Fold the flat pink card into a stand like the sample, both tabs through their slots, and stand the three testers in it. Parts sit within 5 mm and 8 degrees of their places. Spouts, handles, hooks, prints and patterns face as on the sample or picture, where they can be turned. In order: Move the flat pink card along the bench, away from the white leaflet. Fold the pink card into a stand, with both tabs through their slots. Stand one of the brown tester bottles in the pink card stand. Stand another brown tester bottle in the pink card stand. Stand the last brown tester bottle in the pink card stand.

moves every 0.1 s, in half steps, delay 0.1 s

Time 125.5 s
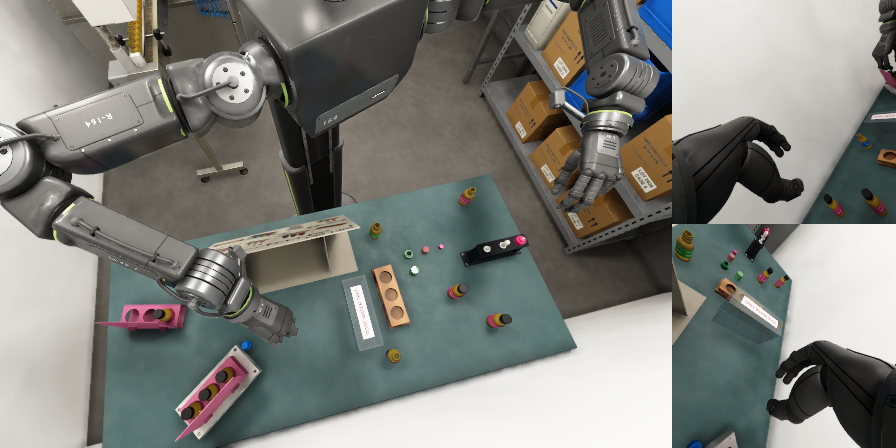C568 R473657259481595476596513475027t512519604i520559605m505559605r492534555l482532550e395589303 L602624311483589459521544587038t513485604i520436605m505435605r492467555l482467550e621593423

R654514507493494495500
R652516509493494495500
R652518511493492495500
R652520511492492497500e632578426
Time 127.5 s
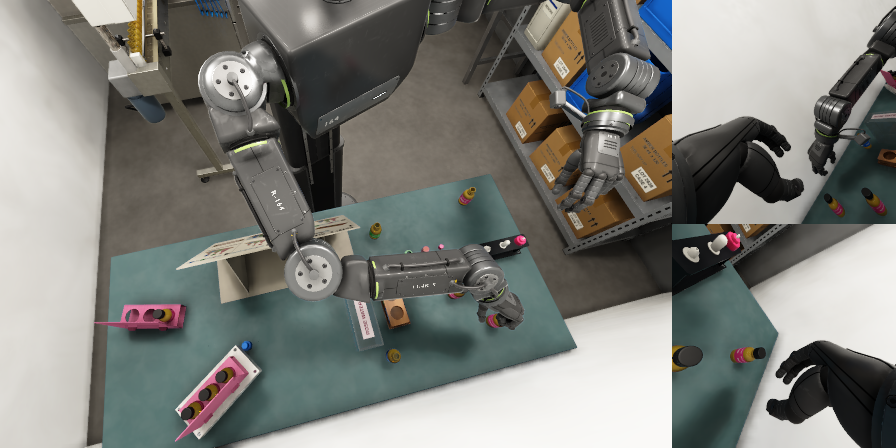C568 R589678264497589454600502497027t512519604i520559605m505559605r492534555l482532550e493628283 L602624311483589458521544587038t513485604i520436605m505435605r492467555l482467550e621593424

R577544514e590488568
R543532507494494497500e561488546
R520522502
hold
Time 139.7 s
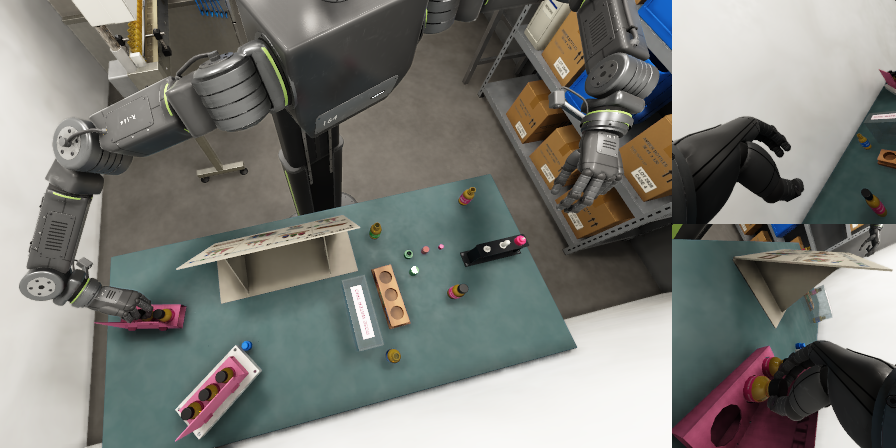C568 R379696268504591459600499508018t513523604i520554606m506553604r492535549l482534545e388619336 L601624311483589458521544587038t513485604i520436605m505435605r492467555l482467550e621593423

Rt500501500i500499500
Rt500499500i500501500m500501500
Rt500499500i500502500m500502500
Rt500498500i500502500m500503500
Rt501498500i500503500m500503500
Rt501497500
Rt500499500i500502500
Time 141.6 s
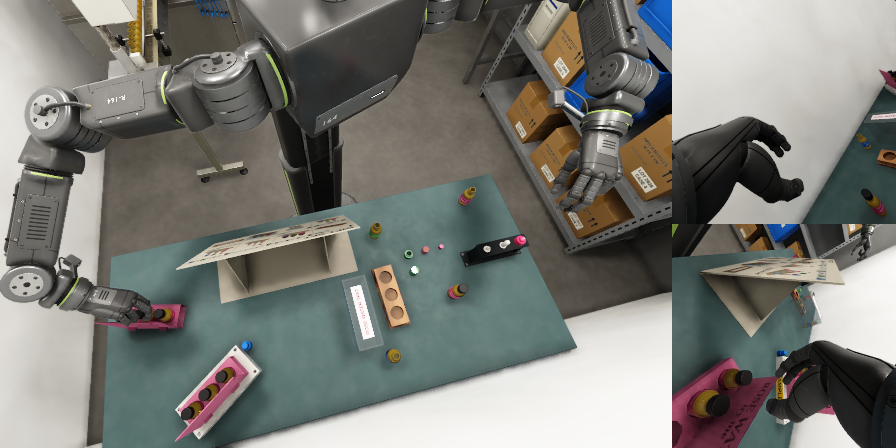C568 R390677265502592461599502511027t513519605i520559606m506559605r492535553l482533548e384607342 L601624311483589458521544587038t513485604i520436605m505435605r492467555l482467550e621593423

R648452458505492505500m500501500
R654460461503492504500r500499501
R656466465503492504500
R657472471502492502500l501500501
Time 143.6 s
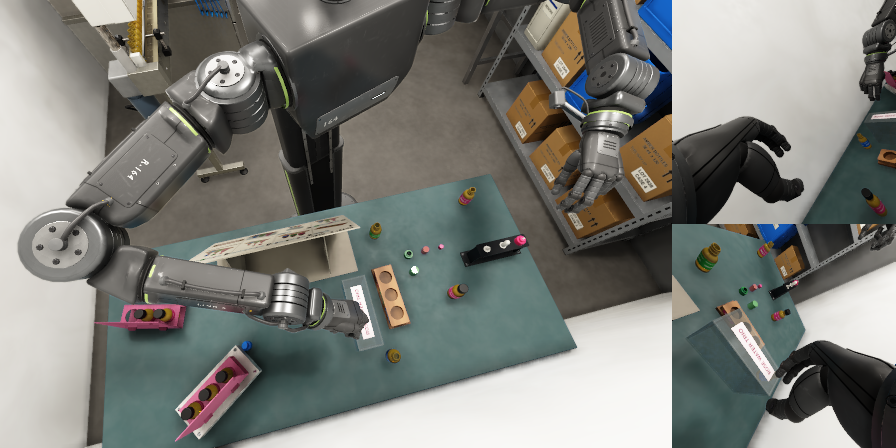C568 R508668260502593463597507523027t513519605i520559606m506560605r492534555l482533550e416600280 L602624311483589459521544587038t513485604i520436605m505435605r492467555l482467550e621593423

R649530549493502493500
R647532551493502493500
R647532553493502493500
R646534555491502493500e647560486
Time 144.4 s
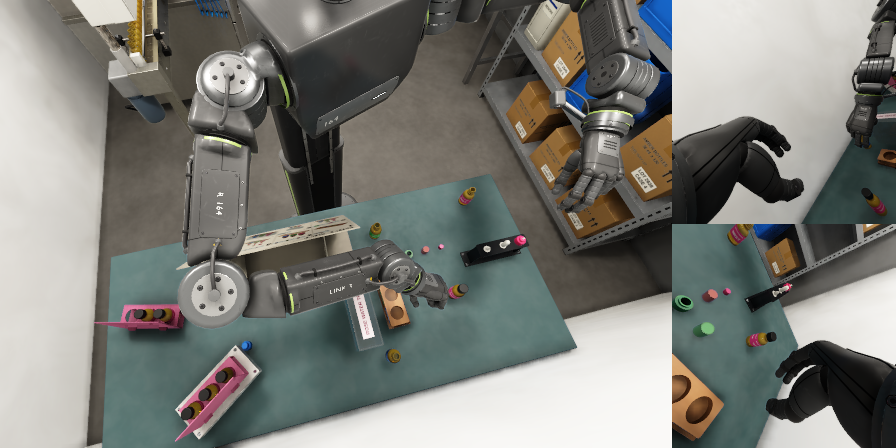C568 R553678274507590456598503521027t513519605i520559606m506560605r492534555l482533550e458617270 L602624311483589459521544587038t513485604i520436605m505435605r492467555l482467550e621593424

R632536553491502495500
R611532544493502495500e615538545
R586528535493502495500
R554520521
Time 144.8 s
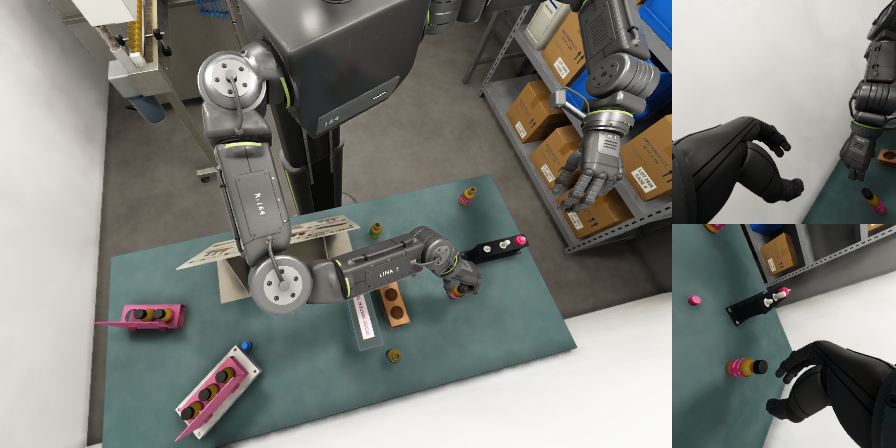C568 R574684282508588453598501520027t513519605i520559606m506560605r492534555l482533550e479625275 L602624311483589458521544587038t513485604i520436605m505435605r492467555l482467550e621593424

R527514509
R508508503
hold
hold
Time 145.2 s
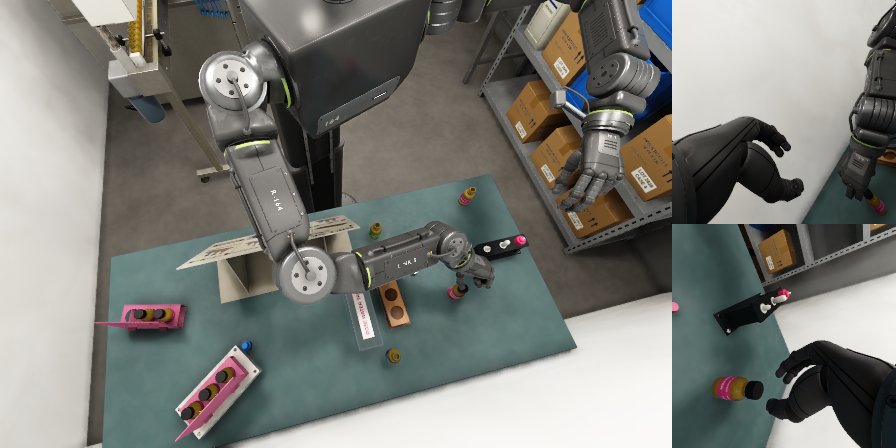C568 R582686284509587451598500519027t513519605i520559606m506560605r492534555l482533550e486627279 L602624311483589458521544587038t513485604i520436605m505435605r492467555l482467550e621593424

hold
hold
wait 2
R494498499
hold
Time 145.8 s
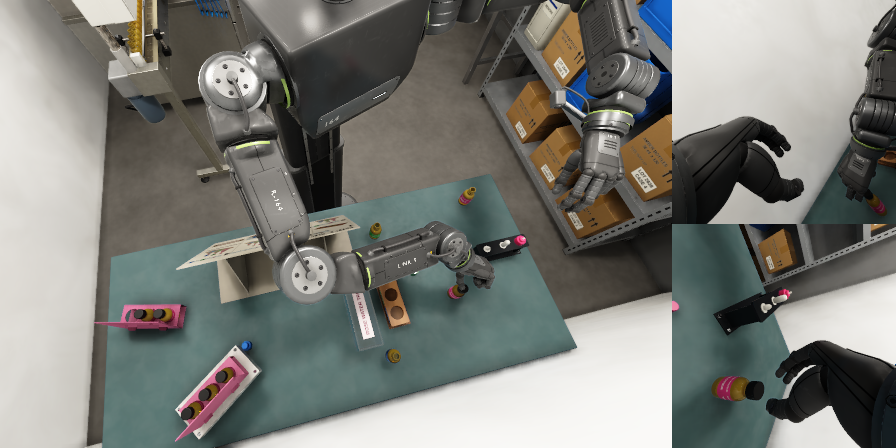C568 R582687284510586451598500519027t513519605i520559606m506560605r492534555l482533550e486628279 L602624311483589458521544587038t513485604i520436605m505435605r492467555l482467550e621594424

R494498499
hold
hold
hold
R494512499t500497500i500503500m500503500
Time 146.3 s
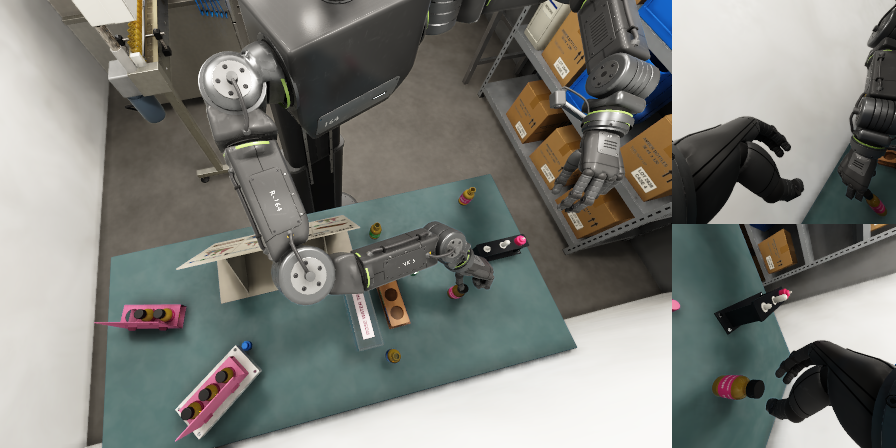C568 R581687284510586451598500519027t513519605i520559606m506560605r492534555l482533550e486628279 L602624311483589458521544587038t513485604i520436605m505435605r492467555l482467550e621594424

R492526497
R492536497
R494538497
R496538500
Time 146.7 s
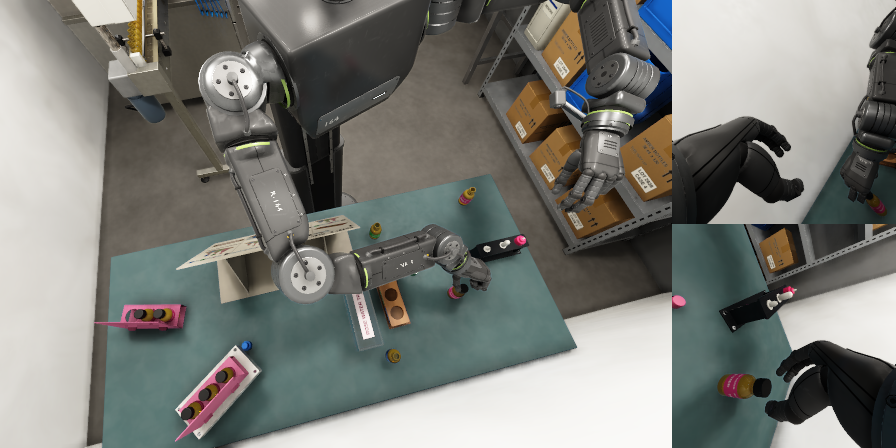C568 R581690284510586451598500519033t513517605i520562606m506562605r492534555l482533550e485629280 L602624311483589458521544587038t513485604i520436605m505435605r492467555l482467550e621594424

R496534500
R496524500
hold
hold
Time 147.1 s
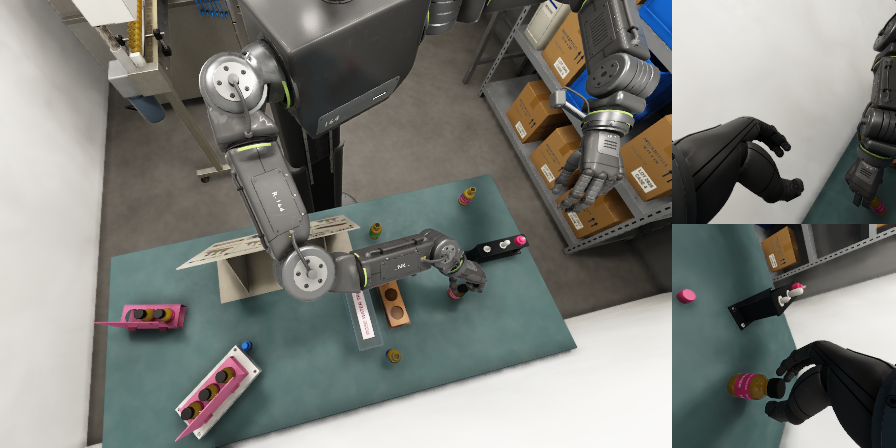C568 R581695283510586451598500519033t513517605i520562606m506562605r492534555l482533550e486632281 L602624311483589458521544587038t513485604i520436605m505435605r492467555l482467550e621594424

hold
hold
Rt500504500i500496500m500497500
Rt500506500i500494500m500495500
Ri500494500
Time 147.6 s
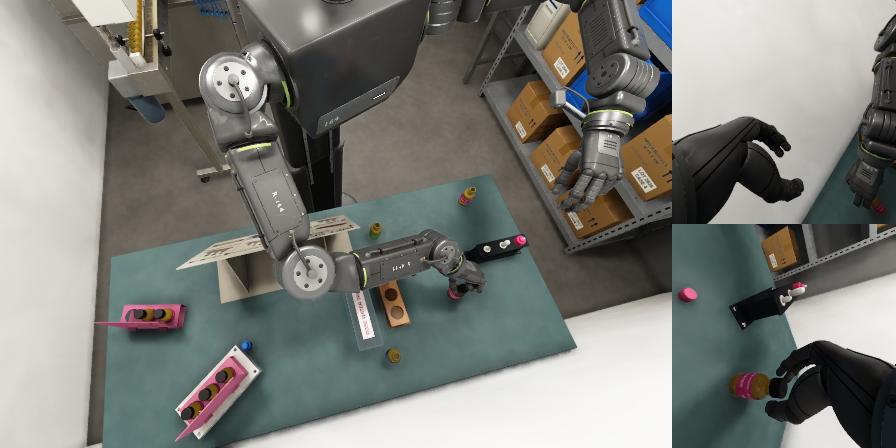C568 R581696283510586451598500519032t513517605i520562606m506562605r492534555l482533550e486632282 L602624311483589458521544587038t513485604i520436605m505435605r492467555l482467550e621594424

Rt500505500i500495500m500495500
Rt500502500m500499500
Rt500506499i499496499m500497499r500500499l500500499
R496496501t501509497i499495498m499497498r500500497l500500498
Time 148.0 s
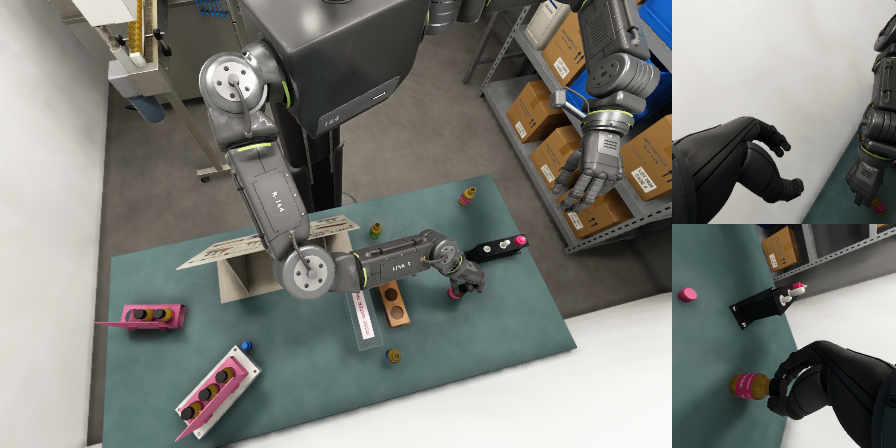C568 R581696283510586451598500519021t513523605i520556606m506557605r492534555l482533550e486632282 L602624311483589458521544587038t513485604i520436605m505435605r492467555l482467550e621594424

R486476500502500500500
R472450500t501509498i499493499m500497500l501500498
R452416498502498500500t501507499i499493499m500497500r500500498l501500498e457452458
R434392498r500500498e440436450
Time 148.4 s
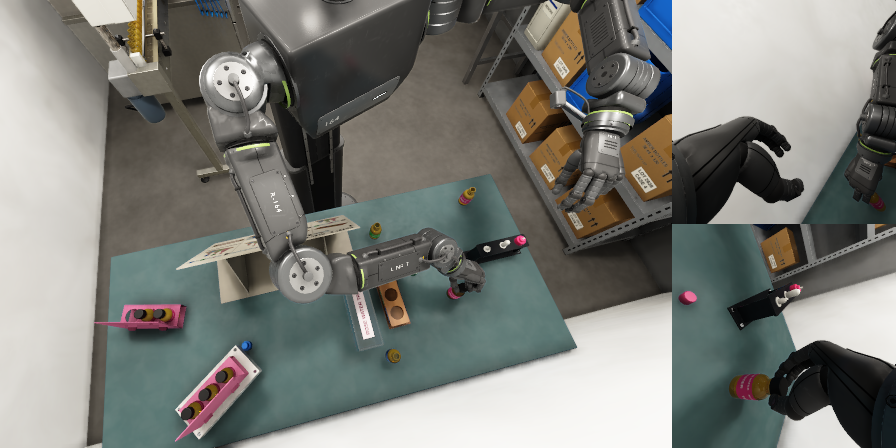C568 R579692283510587451598500519018t513525604i520556606m505555605r492534553l483533548e484631280 L602624311483589458521544587038t513485604i520436605m505435605r492467555l482467550e621594424

R420378494500494500500i499493498r500500498l500500498e424426446
R406376490502494500500i499495498m500499499r500500498l500500498e411422451
R395382485502492500500t500505499i499496499r500500498e395424457
R386390478502490498500t500504499m500501500r499501499l500501499e379420465
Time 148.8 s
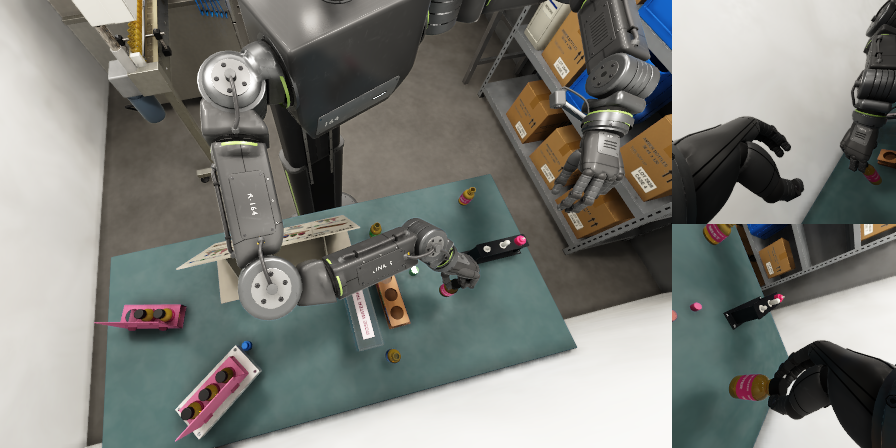C568 R567675283511587452598500522018t513524605i520555606m505554604r492534550l483533546e473622273 L602624311483589458521544587038t513485604i520436605m505435605r492467555l482467550e621593424

R375404470502488498500t500505499m500499500
R367416465502486498500t501506498i499494498
R360434458504484500500t501507498m500497499
R355450454504484500500
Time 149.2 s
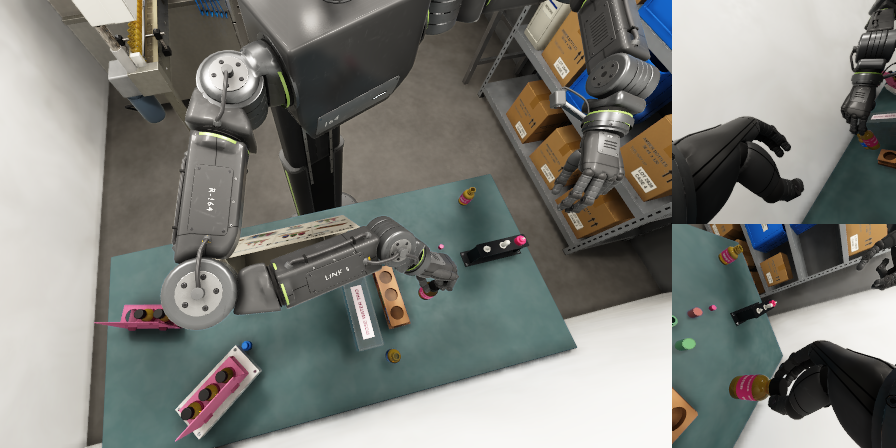C568 R549660278515587453596498528018t512524604i520555606m505555605r491535549l482534545e454610268 L602624311483589458521545587038t513485604i520436605m505435605r492467555l482467550e621593424

R351468449504482500500t501508498r500501499l500500499
R350482445504482499500t501509498i500493499
R350494445504482499500r500501498l500501499
R350498445504484499500l500501499
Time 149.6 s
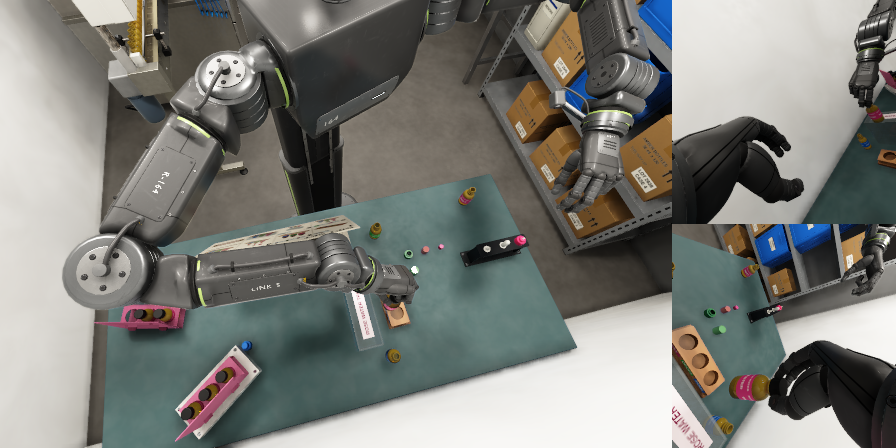C568 R527656271519588457593498537017t512524604i520555606m505554604r491535549l482534544e429601273 L602624311483589458521544587038t513485604i520436605m505435605r492467555l482467550e621593424

R349500447504486499500
R347502449504486497500t501507499i498495499m500498500
R347502453t501505499m500499500r500500501
R344502458502490498500t501504499i499496498r500500502l501499501
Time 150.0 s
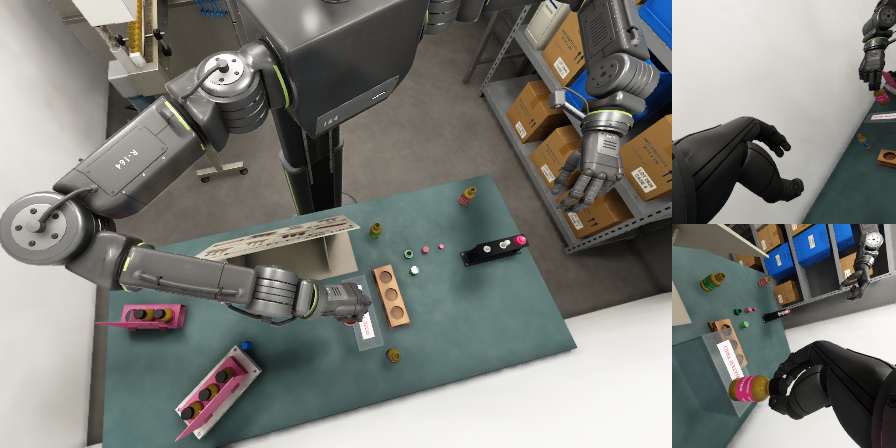C568 R508656264523589460590497544017t512525604i521555606m505554604r491536548l482535543e408597286 L602624311483589458521544587038t513485604i520436605m505435605r492467555l482467550e621593423

R343502464t501503499i499496499m501500500r500499503l501499502
R343502468502494500500t501503499r500499503l501499503e433496596
R342500474t501502499m500501500r500499503l500499503e444500594
R341500480502500500500t501504499m499500500e450508592
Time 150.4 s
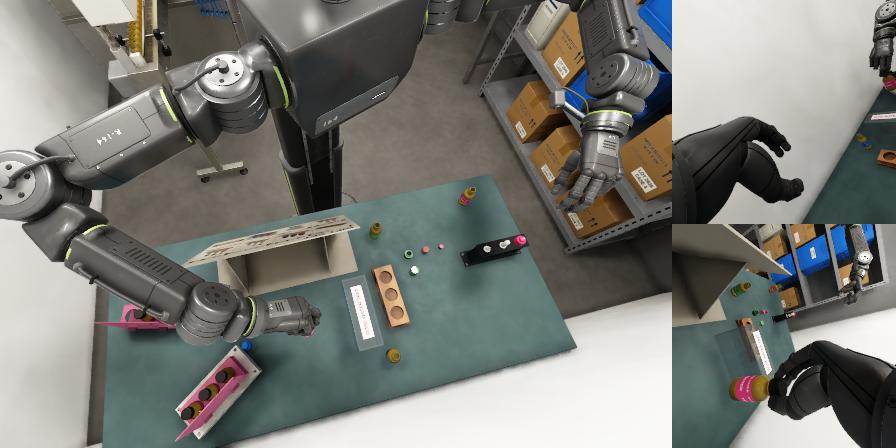C568 R481657258525589463588495548019t512523604i520555606m506554605r492535551l482534546e396596301 L602624311483589458521544587038t513485604i520436605m505435605r492467555l482467550e621593423

R340500486t501505499m499499500e457506589
R340502492500506500500t501509498i500494498m500497499r500500499l500500499
R339502498500508500500t501510498m500496499r500500498l501501498
R338502504500512500500m500497499
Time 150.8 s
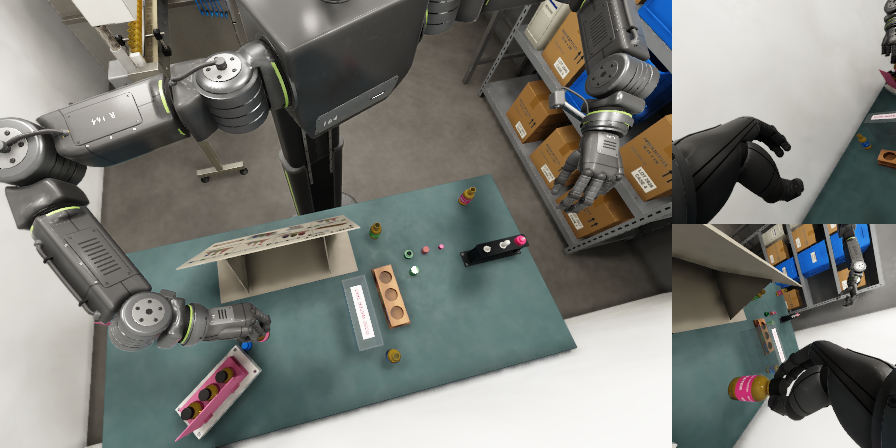C568 R458657256525589463588495547018t512524604i520555606m505554605r492534552l482533547e388596315 L601624311483589458521544587038t513485604i520436605m505435605r492467555l482467550e621593423

R339500510500514502500i499494498r500500498l501501498
R341500516500518502500t501507498m500499499r500501498
R342498522500520504500t501505499i499495499m500499500l500500499
R343498529500522504500t501504499i499496499m501500500r500501500
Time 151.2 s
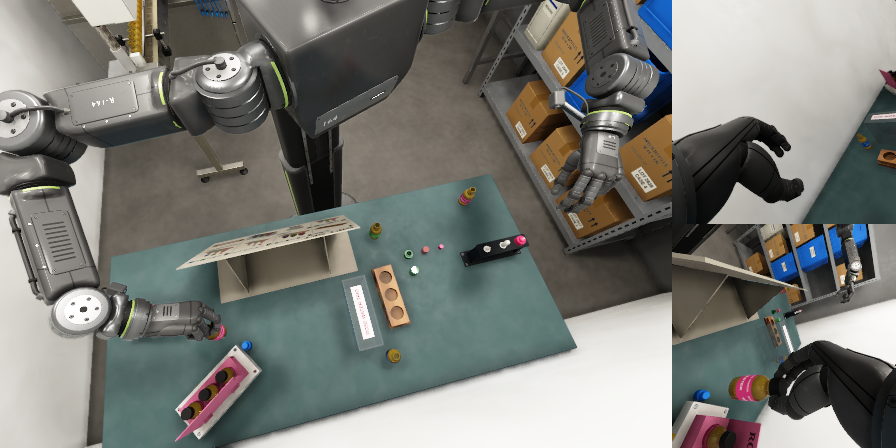C568 R437657257523589461591495542017t512525604i521555606m505554605r492535550l482534545e385597328 L601624311483589458521544587038t513485604i520436605m505435605r492467555l482467550e621593423

R342498535498526504500t501505499i499495499m500499500r500500501l500500501
R344498541498528504500
R347498547498530504500t501504499i499496499m500499500
R348500552498532504500r500500501l500499501
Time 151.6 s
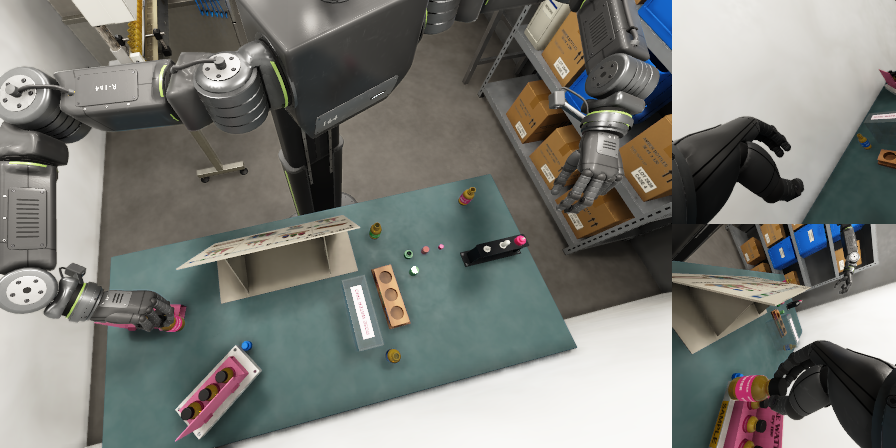C568 R411657262517589457596496529018t512524604i521555606m505554605r492535550l482534545e383597340 L601624311483589459521544587038t513485604i520436605m505435605r492467555l482467550e621593423

R350506554498534504500t501503500m500501500l500499501
R350514552498536504500r500499502l500499502
R357534545497538506500
R365556533495536505500t501503499i499497499
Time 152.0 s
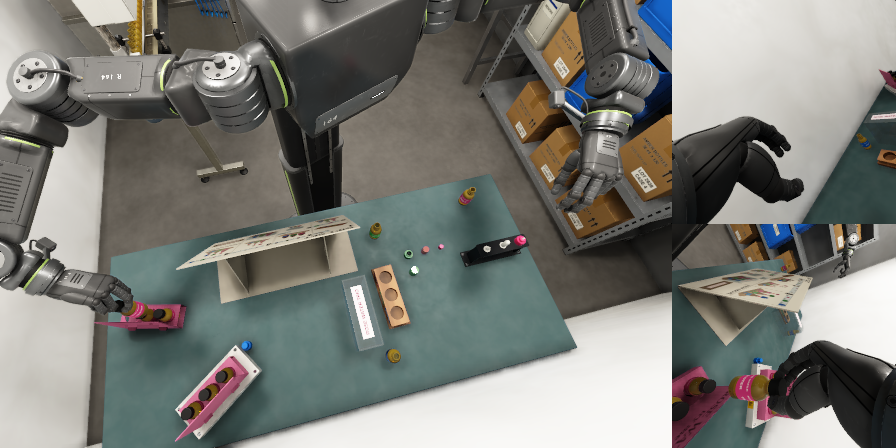C568 R388658269508588454599497512019t513523605i520555606m505555605r492535551l482533547e383598350 L601624311483589458521544587038t513485604i520436605m505435605r492467555l482467550e621593423

R385584516497532506500r500500501
R407608500498528504500t501502499r500500501l501500501
R437614486500522504500t500504499m500499500
R463606477t501509498i499495499m500497499
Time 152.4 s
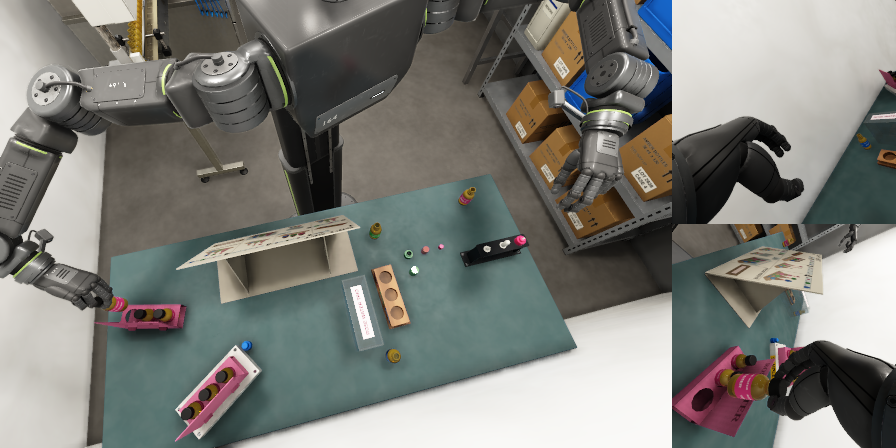C568 R371671272499588452600499495019t513523605i520555606m505555605r492534553l482533548e384605350 L601624311483589458521544587038t513485604i520436605m505435605r492467555l482467550e621593423

R480582479500508504500t501511498i499494499m500496499r500500498l500500498
R492556487
R497532496t501509498i499493498
R500516500500502502500t500506498i500494498m500498499r500500498l500501498
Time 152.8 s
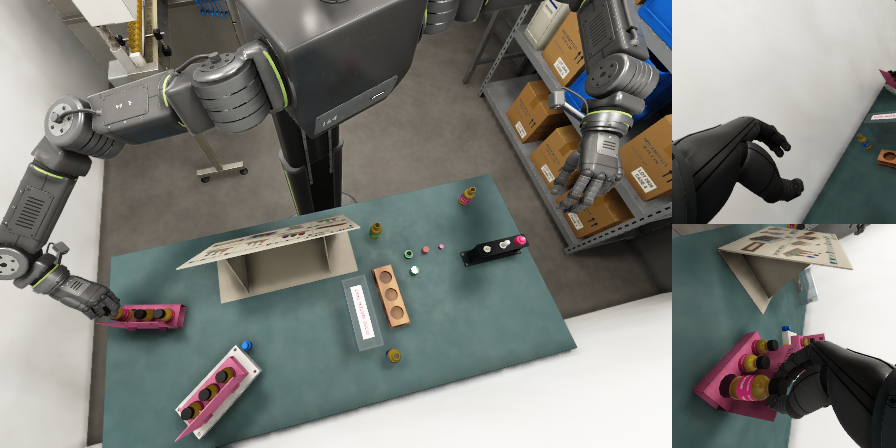C568 R367683269496587452600500491017t513525605i520555606m505554605r492534551l482533546e386614343 L601624311483589459521544587038t513485604i520436605m505435605r492467555l482467550e621593423

R500506502t500504499i500495499m500499500r500501498
Rt500504499i500496499r500501499l500501499
Rt501503499m500501500r500500501l500500501
Ri499497499
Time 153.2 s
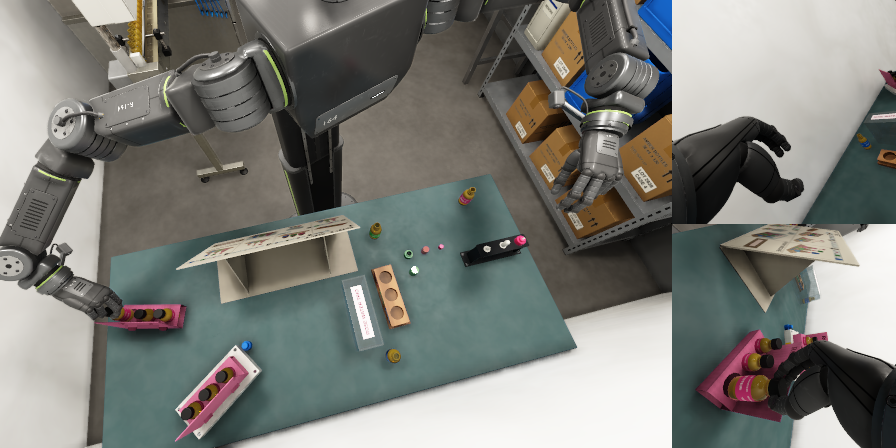C568 R367685269495587452599500490018t512524605i521555606m505554605r492535549l482534545e386616343 L601624311483589458521544587038t513485604i520436605m505435605r492467555l482467550e621593423

Rt501502499r500499502l500499502
Rt501504499r500500502
Rt501507499i499495499m500498500
Rt501508499r500501499l501501500
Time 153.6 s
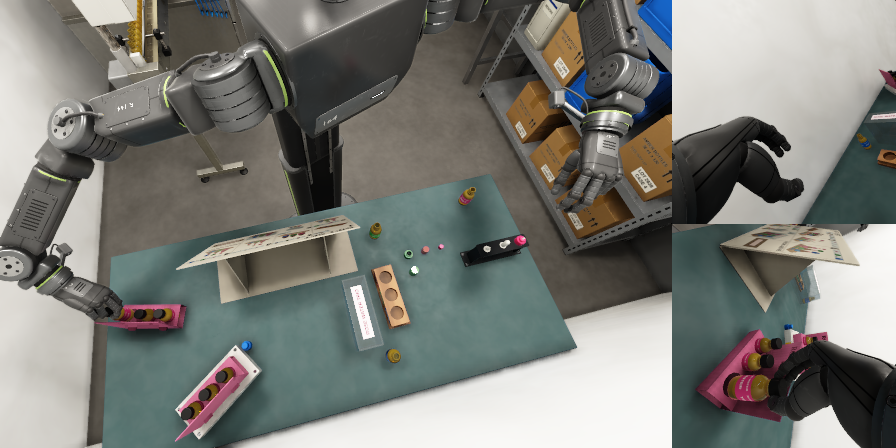C568 R367685269495587452599500490019t513523604i520555606m505555605r492534552l482533547e386616343 L601624311483589459521544587038t513485604i520436605m505435605r492467555l482467550e621593423

R502498502m500498499l501501499
R503498504r500500498l500501498e496492500
Rt500505499m500499499
Rt500504499i499495499
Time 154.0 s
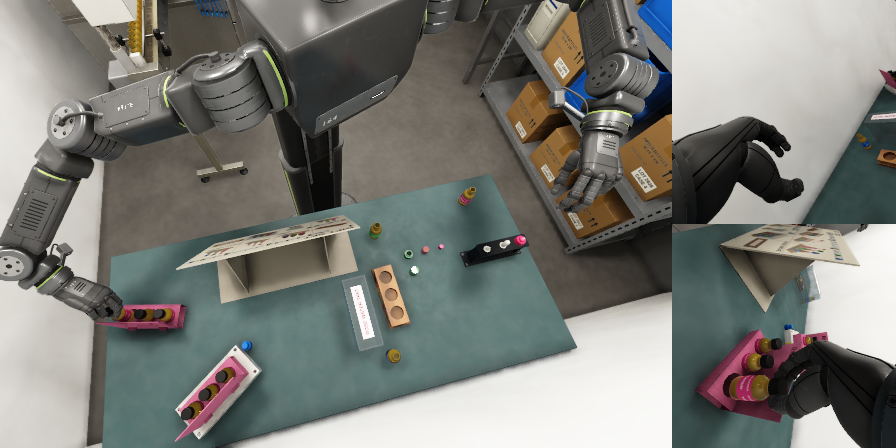C568 R367685269495587452599500490018t513524605i520555606m505554605r492535551l482534545e386615343 L601624311483589459521544587038t513485604i520436605m505435605r492467555l482467550e621593423

Rt500503499i499496499l500500501
R502498502m500500501r500500501
Rt500503499i500497499r500500502l501499502
Rt500503499m500501500
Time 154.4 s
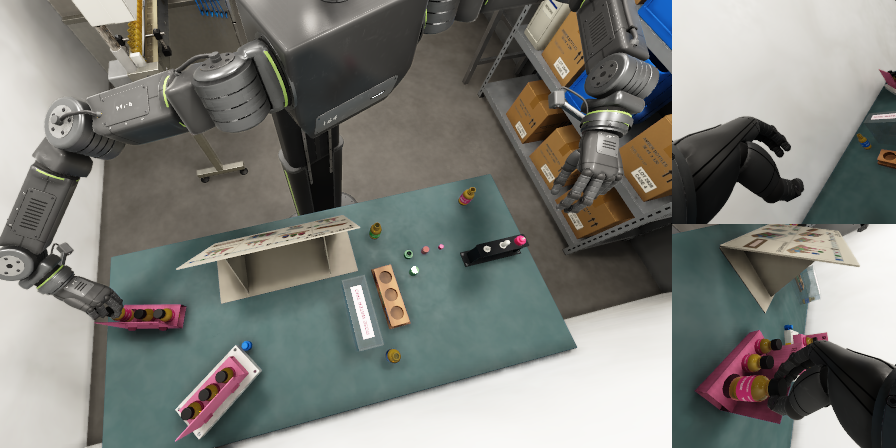C568 R367685269495587452599500490019t513523605i520555606m505554605r492535551l482534546e386615343 L601624311483589458521544587038t513485604i520436605m505435605r492467555l482467550e621593423

R500502500502500496500t500502499r500500502l500499502
R498508498509496493500
R498512498513496494500t501506499i499496499m500498499l500500501
R498514498511496495500t501509498i499495498m500497499r499500499l500501499
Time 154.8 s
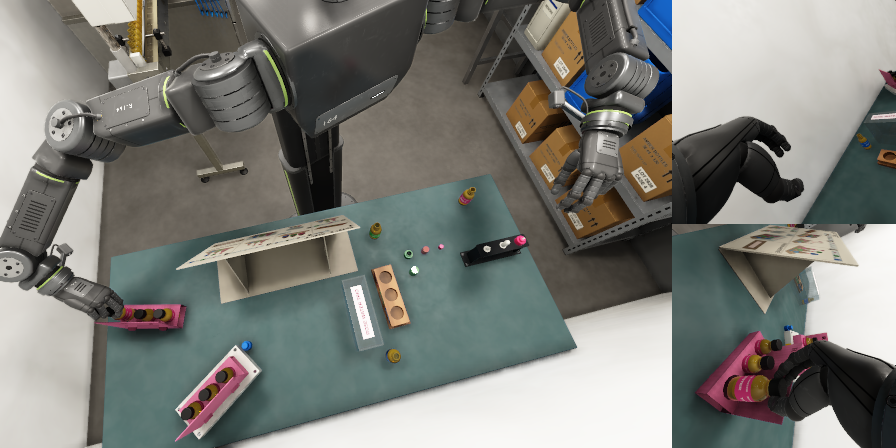C568 R367686269497589454600499491019t512523604i520555606m505555605r492534553l482533548e386615342 L601624311483589458521544587038t513485604i520436605m505435605r492467555l482467550e621593423

R498514498t501510498i499494498r499500498l501501498
R500512500
R500510502r500500498l500500498
Rm500497499r500500498l500500498
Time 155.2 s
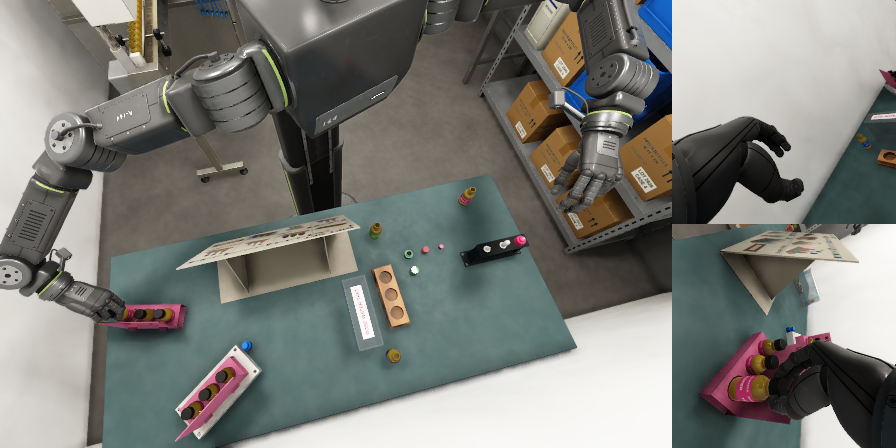C568 R367688268499590457600497492017t512524604i520555605m505554604r491534551l482534546e387616337 L601624311483589459521544587038t513485604i520436605m505435605r492467555l482467550e621593423

Rt502508498
Rr500501498l500501498
hold
hold
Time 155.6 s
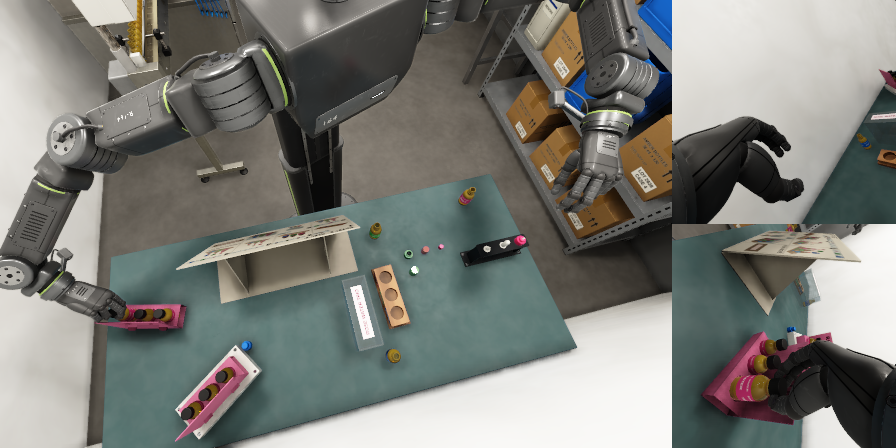C568 R367689268499590457600497492017t513524604i520555605m505553604r491535549l482534544e387617336 L601624311483589458521544587038t513485604i520436605m505435605r492467555l482467550e621593423

R500508502500500498500t501509498i499493499r500501499
R500518502499500496500
R500528502
R500532500
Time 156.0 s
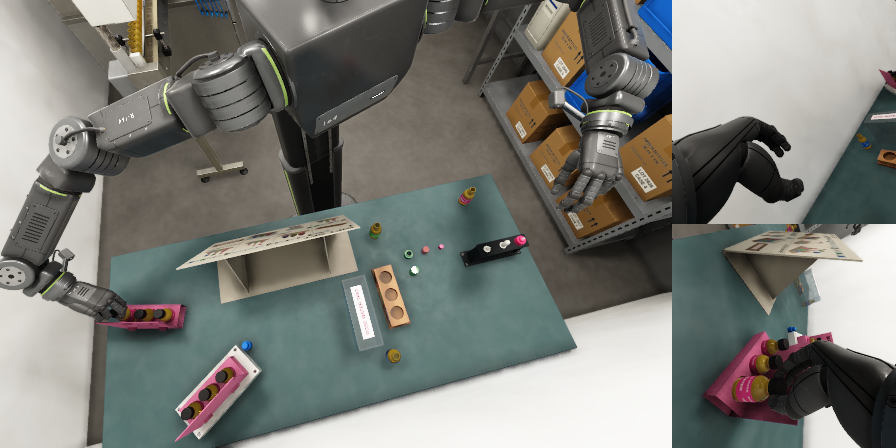C568 R367690268500590457600497492017t513524604i521555606m505553604r492536548l482535543e387618335 L601624311483589458521544587038t513485604i520436605m505435605r492467555l482467550e621593423

R500530502t501506499i499495499m500499500
R500522502t501504499m499500500r500499501l501500501e512526487
R500514502t501503499i499496498r500499502l501499502
Rr500499503
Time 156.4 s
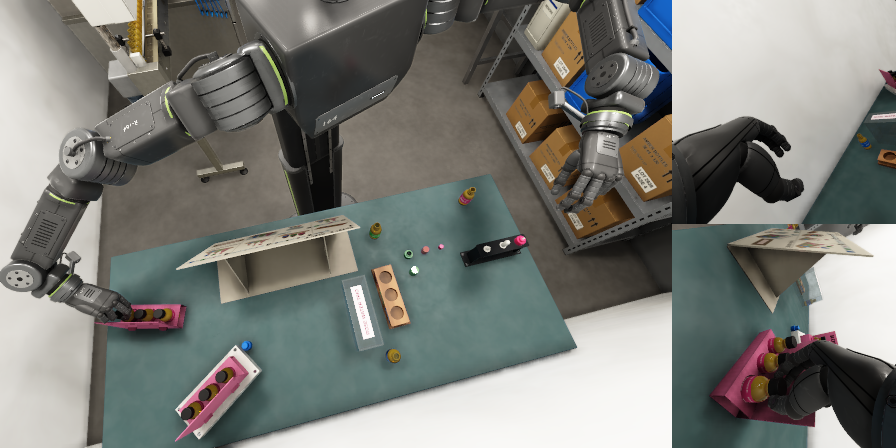C568 R367695268501590456600495492018t513524605i521555606m505554605r492535548l482535544e389622332 L601624311483589459521544587038t513485604i520436605m505435605r492467555l482467550e621593423

Rt501503499i499497499r500499503l500499503
Rt501505499m501500500
Rt501508499i499496499m501499500l500500501
Ri499495499r500501499l500500499
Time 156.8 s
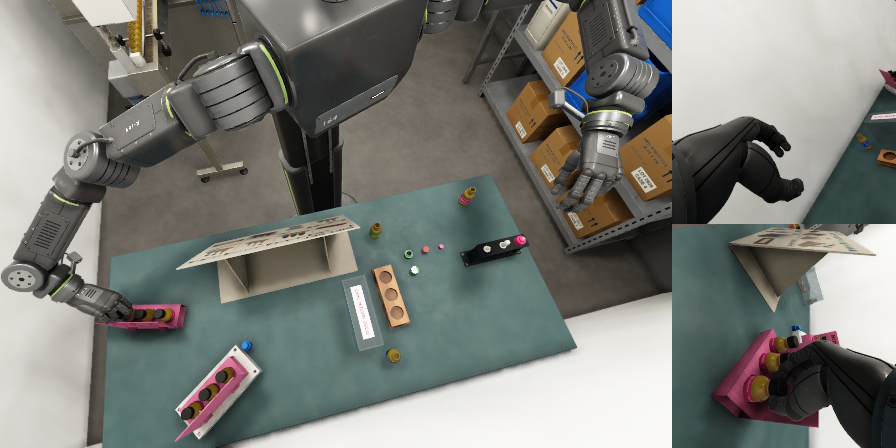C568 R367696268501590456600496492018t513523604i520555606m505554605r492534551l482534547e390624332 L601624311483589458521544587038t513485604i520436605m505435605r492467555l482467550e621593423

Rt501506499i499496499
Rt501501500i500499500m500499500r500500499l501500500
Rt500499500i500501500m499500500r500499501l500500501
Rt500498500m500502500
Rt500497500i500502500m500503500
Rt500497500i500503500m500503500
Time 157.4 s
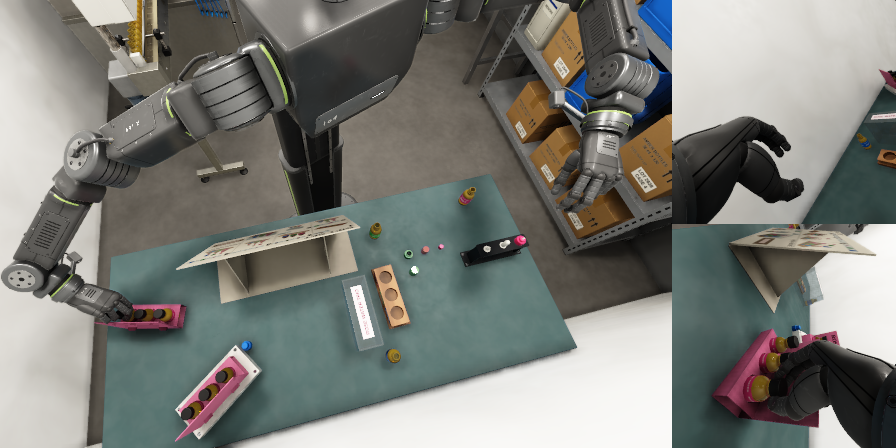C568 R367696268500590457600496492020t512523605i520556606m505554605r492534551l482534547e390624332 L601624311483589458521544587038t513485604i520436605m505435605r492467555l482467550e621593423

hold
Ri500503500m500502500r500500502l500500501
Ri500501500m500502500l501499502
Rl501499502
R502496502t501500500r500500502l501499502
R502482502
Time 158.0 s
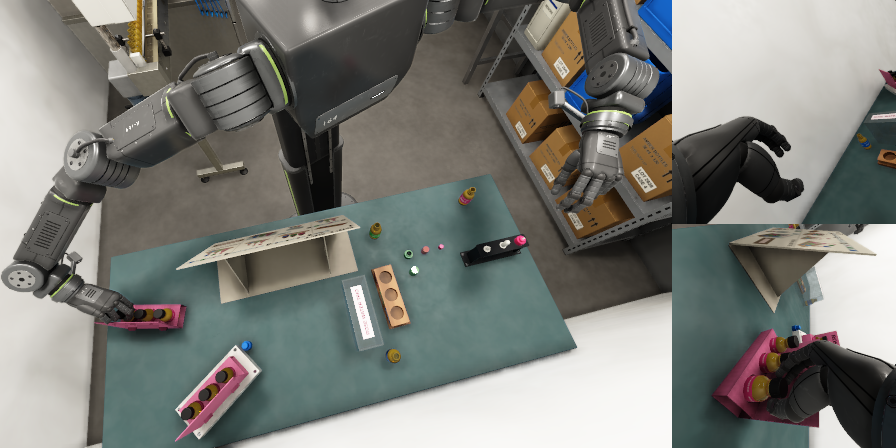C568 R367696268500590457600496492027t512520605i520560606m505559605r492534553l482533549e390624332 L601624311483589459521544587038t513485604i520436605m505435605r492467555l482467550e621593423

R502464502l500500501
R501438506r500500501
R500420514502500500500
R501410536505502505500
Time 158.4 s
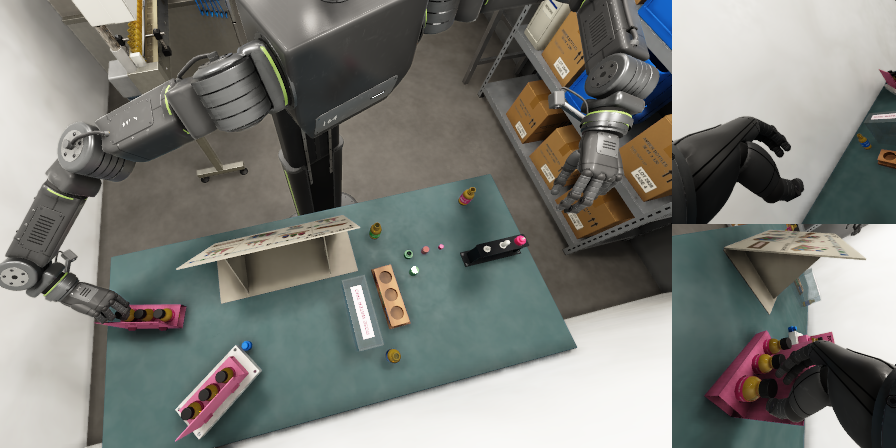C568 R367690268500590457600496492027t513520605i520560606m505559605r492534555l482533550e388621335 L601624311483589459521544587038t513485604i520436605m505435605r492467555l482467550e621593423

R504408561511504509500
R505416585516506514500e481406604
R506426596520506517500e486388593
R507442586518506516500e493400574
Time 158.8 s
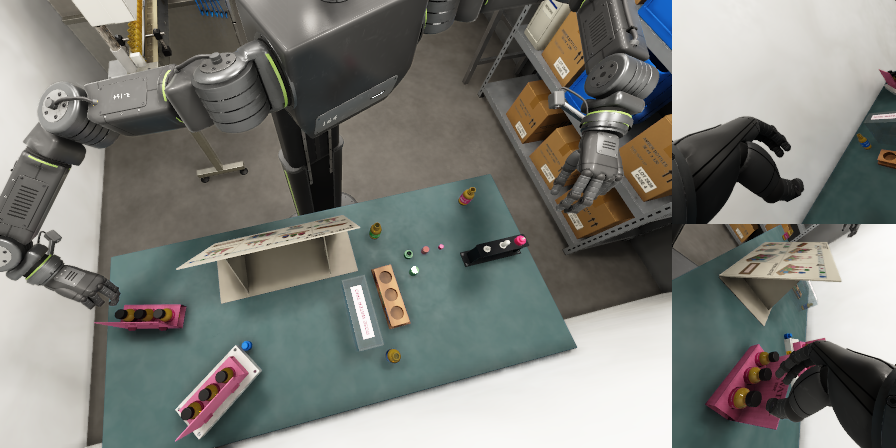C568 R367677277495592462599501490027t513520605i520559606m505559605r492534555l482533550e385611347 L601624311483589459521544587038t513485604i520436605m505435605r492467555l482467550e621593423

R508458565517504512500e498420548
R505474541511504507500
hold
hold
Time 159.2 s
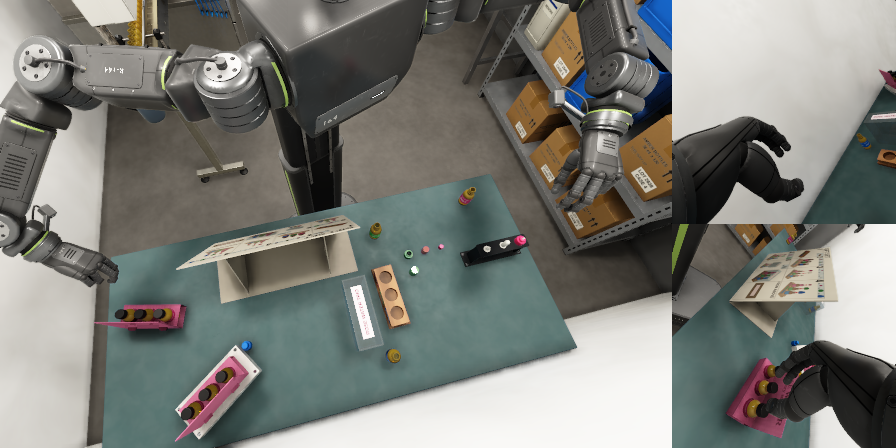C568 R368671287488595470599509487027t513520605i520559606m505559605r492534555l482533550e384597357 L602624312483589458521544587038t513485604i520436605m505435605r492467555l482467550e621594423

hold
hold
hold
hold
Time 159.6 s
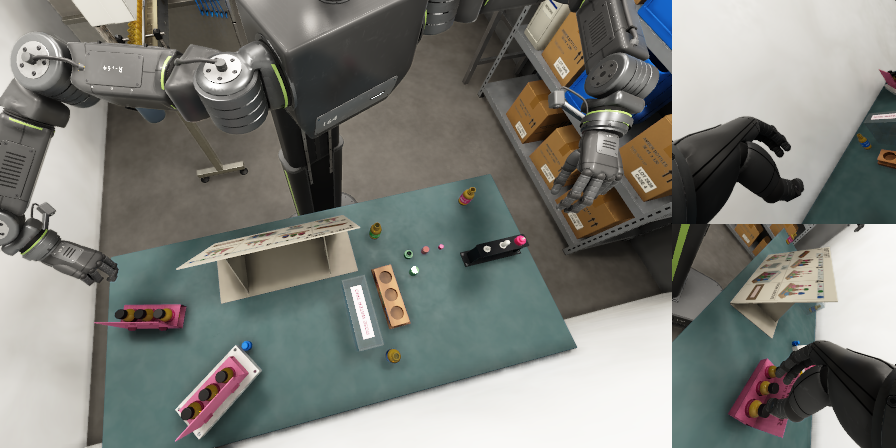C568 R368671288487595471599509487027t513520605i520559606m505559605r492534555l482533550e384596358 L601624311483589458521544587038t513485604i520436605m505435605r492467555l482467550e621594423

hold
hold
hold
hold
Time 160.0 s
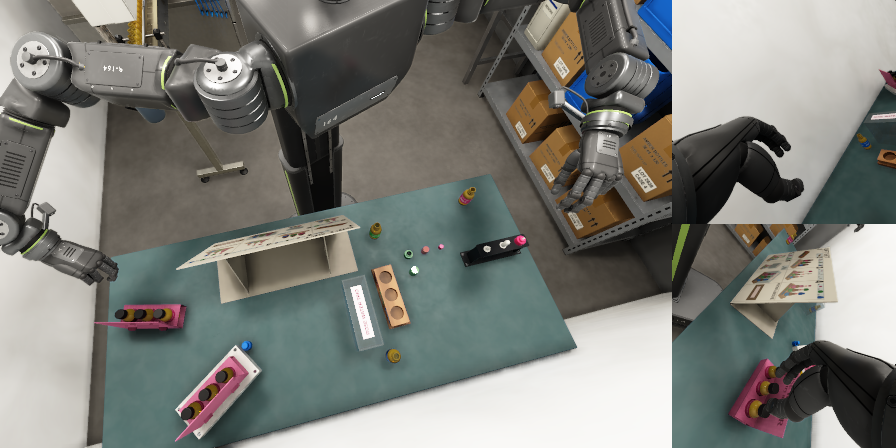C568 R368671288487595471599509487027t513520605i520559606m505559605r492534555l482533550e384596358 L601624311483589458521544587038t513485604i520436605m505435605r492467555l482467550e621594423

hold
hold
hold
hold
